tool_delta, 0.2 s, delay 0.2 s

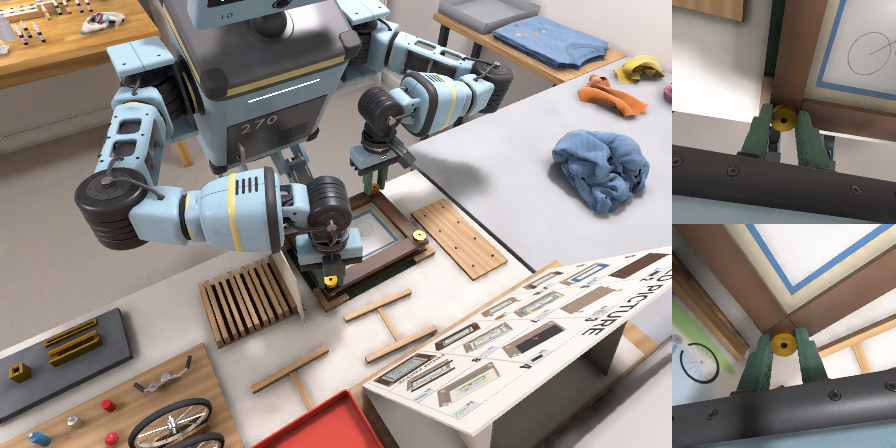R -19 649 426, 0 100 1, 99 0 17, 26. L 83 647 686, 0 100 1, -88 1 -47, 26. Base. Camera 706, -1 75 66, 100 1 0

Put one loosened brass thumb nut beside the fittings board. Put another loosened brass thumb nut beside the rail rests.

R500500501500499398492 L500500501499499398492 B500500500
